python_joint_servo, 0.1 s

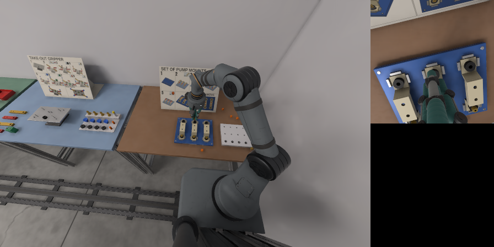R joints 43 -81 43 84 -17 62 -8, 512 154 920, 0 0 -100, 50 -87 0, 12. Torso joints 763. Base. Head 5 56. Camera 11 175 1585, 56 5 -83, 9 -100 0
arm.servo_j([0.757, -1.420, 0.748, 1.470, -0.297, 1.082, -0.145])
arm.gripper.move(0.012)
torso.move(0.763)
base.move(0.000, 0.000, 0.000)
head.move(0.086, 0.977)

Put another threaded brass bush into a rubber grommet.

arm.servo_j([0.648, -1.399, 0.774, 1.406, -0.306, 1.122, -0.073])
arm.gripper.move(0.000)
